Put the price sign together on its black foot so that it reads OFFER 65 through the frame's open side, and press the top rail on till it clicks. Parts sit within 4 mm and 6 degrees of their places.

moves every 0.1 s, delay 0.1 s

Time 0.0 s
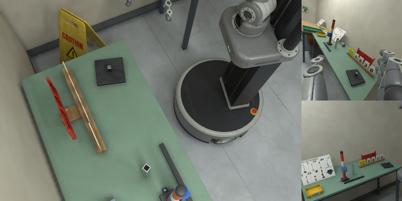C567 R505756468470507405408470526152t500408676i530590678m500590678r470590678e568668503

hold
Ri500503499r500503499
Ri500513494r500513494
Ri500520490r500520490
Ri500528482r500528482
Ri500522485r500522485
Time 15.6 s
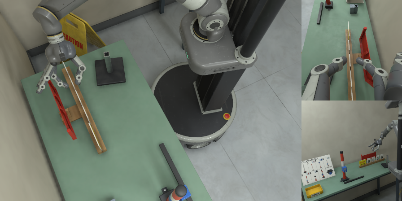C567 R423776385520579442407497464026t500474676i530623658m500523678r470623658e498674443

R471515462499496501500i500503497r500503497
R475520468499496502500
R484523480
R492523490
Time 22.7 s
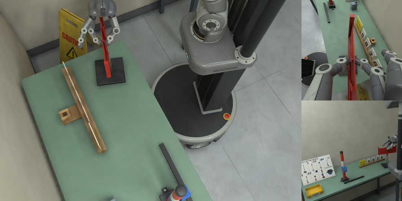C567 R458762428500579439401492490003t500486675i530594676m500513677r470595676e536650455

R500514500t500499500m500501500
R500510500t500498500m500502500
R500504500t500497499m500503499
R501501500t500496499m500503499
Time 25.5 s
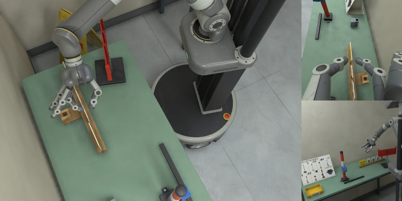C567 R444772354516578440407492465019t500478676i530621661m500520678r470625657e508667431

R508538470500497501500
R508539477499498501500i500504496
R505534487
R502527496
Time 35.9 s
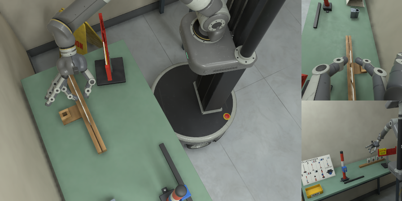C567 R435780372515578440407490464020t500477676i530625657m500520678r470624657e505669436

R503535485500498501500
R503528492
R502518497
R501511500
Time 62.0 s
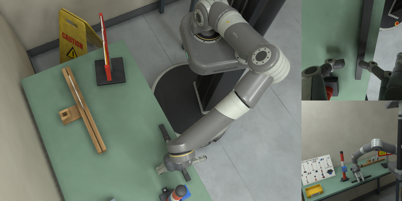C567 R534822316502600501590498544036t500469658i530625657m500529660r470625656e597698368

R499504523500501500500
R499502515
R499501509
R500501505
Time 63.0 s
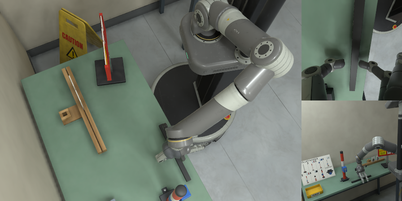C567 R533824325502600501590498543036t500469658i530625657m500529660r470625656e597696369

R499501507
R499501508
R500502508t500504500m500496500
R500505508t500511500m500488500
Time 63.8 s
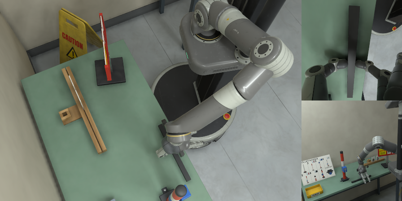C567 R533827331502600501590498543017t500479658i530625657m500519660r470625656e597695370

Rt500511492i500493506m500476484r500493506
Rt500517490i500493506m500472481r500493506
R500501501t500516491i500492506m500474484r500492506
Rt500519491i500492506m500471483r500492506
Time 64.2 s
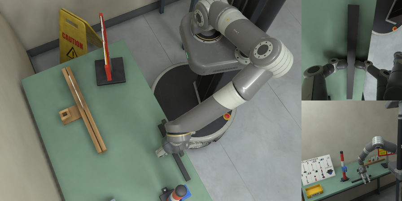C567 R533828331502600501590498543015t500478656i530618662m500516658r470618662e597695369

Ri500492506r500492506
R500500500i500492505r500492505
R500496500t500518490i500492505m500471482r500492505
R500488502i500492505m500471481r500492505
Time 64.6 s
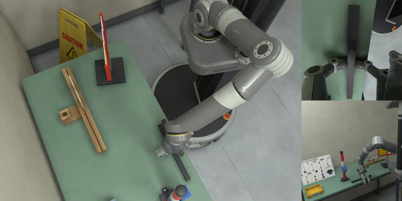C567 R533828331502600501590498543014t500478656i530610668m500516659r470610668e597695369

R498475507500499500500i500492505r500492505
R496465513501496500500
R493461521501490499500
R490460528501483498500
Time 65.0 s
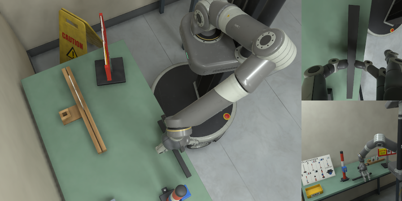C567 R532818334502600501589498546014t500479657i530601674m500516659r470601674e597688374

R488462531502477497500
R487464532503472497500
R486467531504470497500
R485469531504470497500e469467533
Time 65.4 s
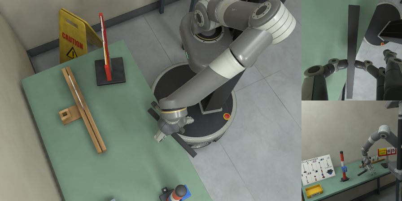C567 R526799349505600505564493576014t500479657i530599675m500516659r470599675e587668390

R484470531504469498500e463465539
R482469530504469499500e471472538
R482470530505469499500e480479535
R483472531505469499500e479481537
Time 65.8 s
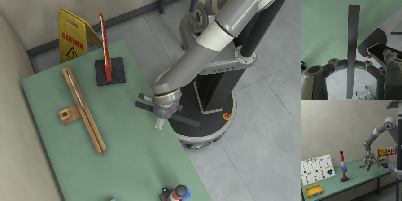C567 R520787361504599510528489595014t500479657i530599675m500516659r470599675e576657403

R481473531505470500500e481482538
R480473531505470500500
R480474531505469501500
R479475531505469501500
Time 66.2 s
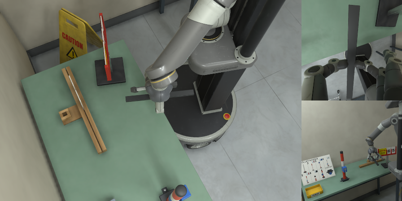C567 R511774376497598518476482595014t500479657i530599675m500516659r470599675e567647425

R477475531505470501500
R476476531504470502500
R476477531504469503500
R475477531504469503500
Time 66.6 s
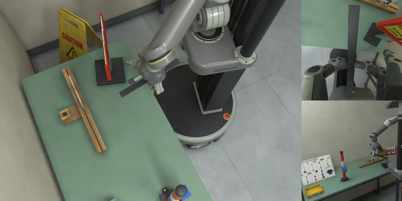C567 R502765388487597519441477577014t500479657i530599675m500516659r470599675e562645442

R474479531503470503500e493504552
R474481529503471504500e503505545
R478485524503477504500e508504531
R483489517502483503500e509503519
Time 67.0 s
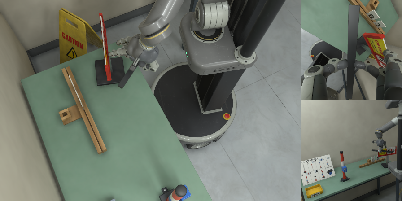C567 R491755402475596513414472542014t500479657i530599675m500516659r470599675e558646466

R485491514502485502500e510502513
R486491514501486502500e515501508
R485492515501486502500e520500502
R483493516501486502500e521499498
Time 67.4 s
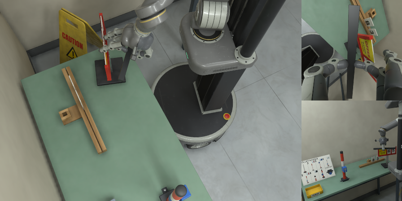C567 R483751409469595508407468518014t500479657i530599675m500516659r470599675e564647473

R482493516500486502500e520499496
R481493517500487502500e517499496
R475494521500487502500e509499495
R468496525500486502500e500499496
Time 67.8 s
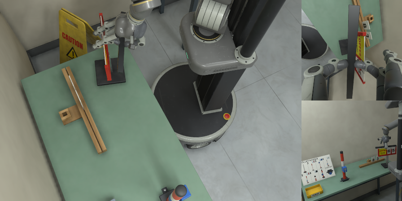C567 R476748416466594501406466498014t500479657i530599675m500516659r470599675e572647471

R470503522500490502500
R478510515500495501500
R488511507
R496510502
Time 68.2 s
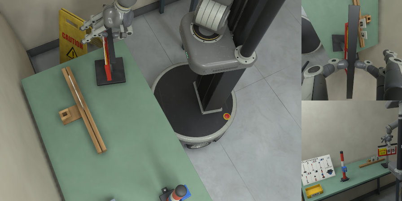C567 R463750425464593496408464483014t500479657i530599675m500516659r470599675e569646467

R500507501
R501503501500500501500
hold
hold
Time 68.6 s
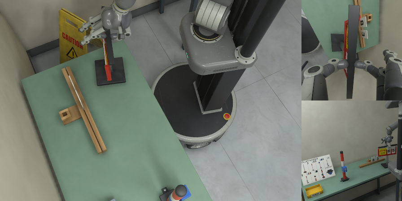C567 R462752425464593496408464483014t500479657i530599675m500516659r470599675e568646466

hold
R497506499
R494512499499499501500
R494512499
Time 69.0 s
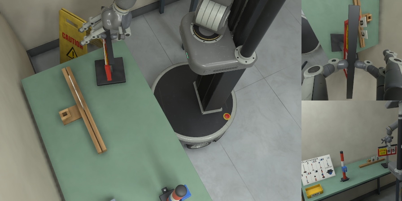C567 R462753425463593496409463483014t500479657i530599675m500516659r470599675e568645465

R497508499500499501500
R498504500500499500500
R498502499500498500500
R498501498
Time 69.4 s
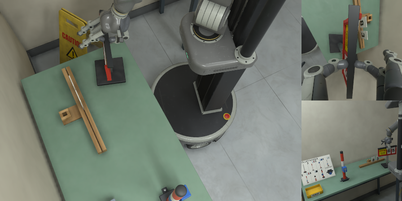C567 R460757425463593494409462481014t500479657i530599675m500516659r470599675e565645461

R499500497
R498500497500501500500
R497500497500502500500
R497500498500503500500
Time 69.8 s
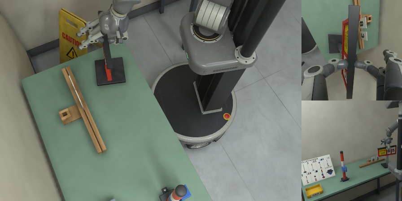C567 R459757424463593494409462481014t500479657i530599675m500516659r470599675e565645460

R497500499
R497500500500502500500
R498500500500502499500
R498501501501501493500
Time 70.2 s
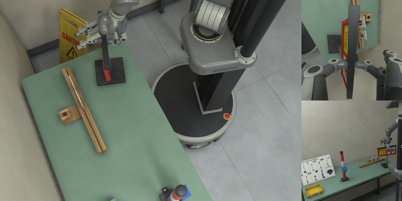C567 R458757423463593496409462484014t500479657i530599675m500516659r470599675e564645458

R498501501502500487500
R497502499502500485500
R498503500502500485500
R499503501503500485500
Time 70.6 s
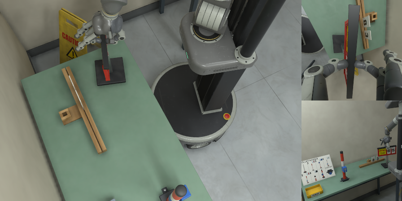C567 R457758423480598499403480485014t500479656i530599675m500516659r470599675e556645442

R499504501502500486500
R499505501501500491500
R500505501501499497500
R501505502
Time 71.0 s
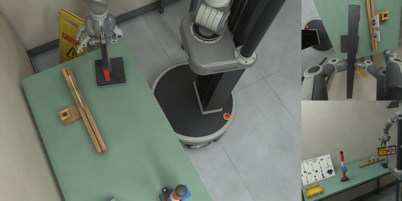C567 R457758423496600501401496484014t500479656i530599675m500516659r470599675e549647433

hold
hold
R501499501
R502493502500500501500
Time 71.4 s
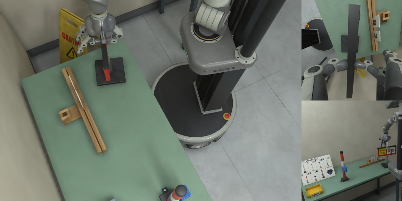C567 R458757424496600501401496483014t500479657i530599675m500516659r470599675e550647433

R504489502499500506500
R506489503498499511500
R508492503497499515500
R507495502497499516500
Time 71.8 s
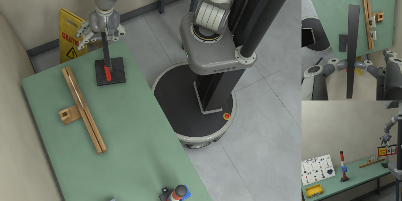C567 R459753425481598498403481483014t500479657i530599675m500516659r470599675e559645450

R506497501498499514500
R505498501498500511500
R505499501499500507500
R504500501499499504500
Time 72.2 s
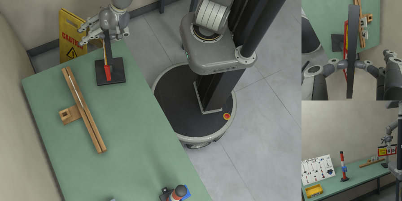C567 R461752425465594495408465483014t500479657i530599675m500516659r470599675e566645463

R502500501500500502500
R501500500500500501500
hold
hold
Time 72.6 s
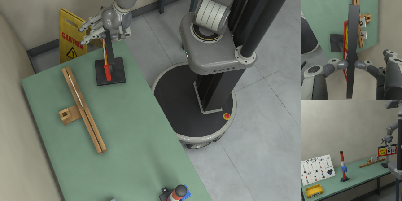C567 R462752425462592495409462483014t500479657i530599675m500516659r470599675e569646467

hold
R498506500500501501500
R496511500500502501500
R496512499
R496509499500500501500
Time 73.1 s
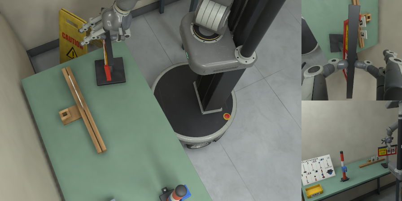C567 R461756425462592495409461484014t500479657i530599675m500516659r470599675e567645463

R497505500500499501500
R498501499500498500500
R498500498
R499500497500500500500
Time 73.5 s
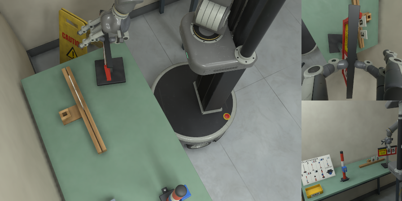C567 R460758425461592495410461483014t500479657i530599675m500516659r470599675e566645461

R498500497500501500500
R498500498500502500500
R497500498500502500500
R497500499500502500500
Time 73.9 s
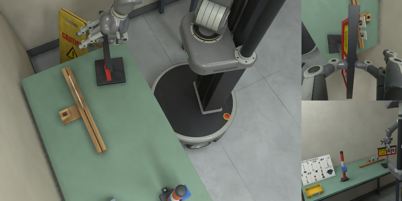C567 R459758424461592496409461484014t500479657i530599675m500516659r470599675e565645460

R497500500500502500500
R498500500500502499500
R498500501501501494500
R498501501502500487500
